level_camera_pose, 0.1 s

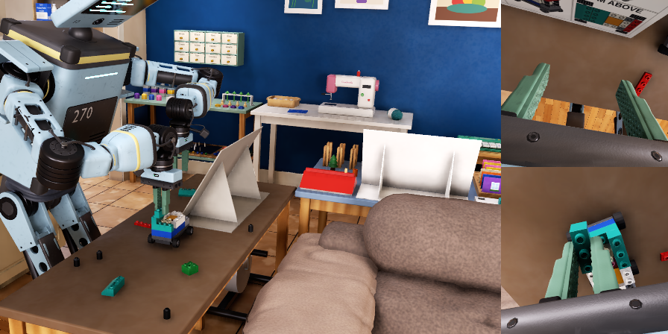R -234 531 1382, 0 100 -1, -89 1 45, 14. L -220 497 1662, 0 100 0, -31 0 -95, 70. Base. Camera 655, 1 28 96, 100 -4 0
R442633595500600499411501545014 L445624665500600500469500405070 B500500500

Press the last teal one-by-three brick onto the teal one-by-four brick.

R447634602500600500406500533000
